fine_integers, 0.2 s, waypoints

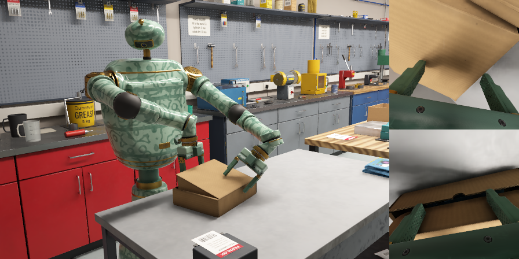R 355 -11 86, 11 2 -99, -20 98 0, 100. L 517 62 78, -30 -64 -70, 85 15 -50, 90. Base. Camera 1384 -855 525, -75 63 -19, 65 76 -4
35479,-1072,8615,-2985,30175,138,10013,51723,6226,7768,15998,22755,-11392,9029,0,0,0

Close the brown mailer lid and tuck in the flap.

35539,-1068,8561,-2954,30145,142,10014,51544,6164,7226,16043,22759,-11223,9033,-2,-6,0
